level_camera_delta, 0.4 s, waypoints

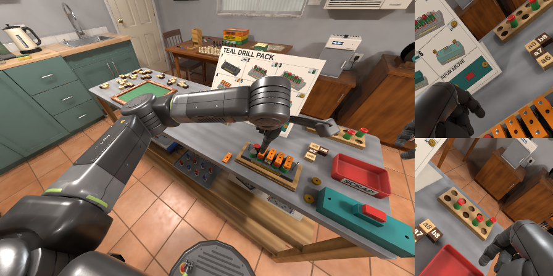R 443 264 200, 0 100 0, 47 0 88, 14, tips 15 26 124, 15 66 125, 6 44 75, -10 40 66, -21 39 60. L 177 338 292, 0 100 -1, -58 0 -82, 39, tips 15 -9 125, 15 -84 126, 6 -43 74, -10 -41 66, -22 -40 59. Base. Head 18 40. Camera 416, -3 73 68, 100 4 0

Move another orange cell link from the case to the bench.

R500500500t500501500i500500500m500500500r499500500l501500500 L500538500500500500500t500500500i500500500m500500499r500500500l500500500 B500500500
